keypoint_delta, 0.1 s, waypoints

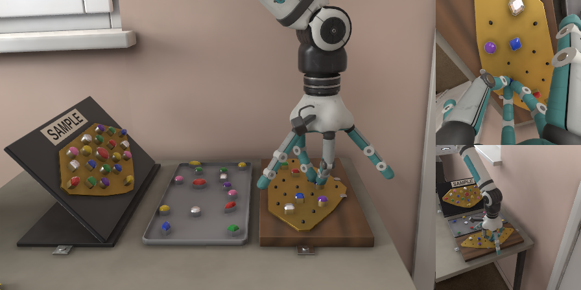R 163 315 755, 0 100 0, -8 0 100, 5, tips 0 -9 145, 106 -34 135, 8 8 147, -7 8 146, -108 -35 134. Base. Camera 1100, -2 31 95, 100 5 0

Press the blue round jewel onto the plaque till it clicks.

R491487512500500494499500503t500500500i502499499m501500500r501501500l498500499 B500500500
